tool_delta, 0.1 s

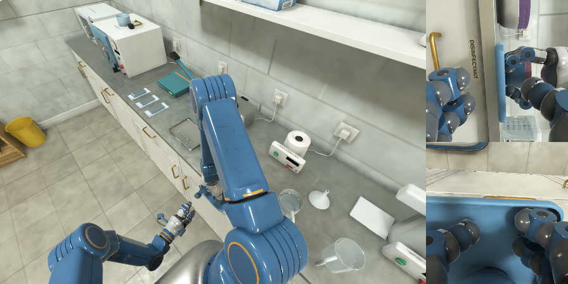R -5 801 388, 1 100 0, -68 0 73, 30, tips 0 -27 116, 15 25 117, -15 26 118. L -108 828 321, 56 3 83, 2 -100 2, 44, tips 0 34 116, 15 -33 118, -15 -32 118. Camera 835, 0 76 65, 100 0 0

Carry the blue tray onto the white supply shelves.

R496490485496500500501t500500500i500500500m500500500 L500500500500500500499t500500500i500500500m500500500
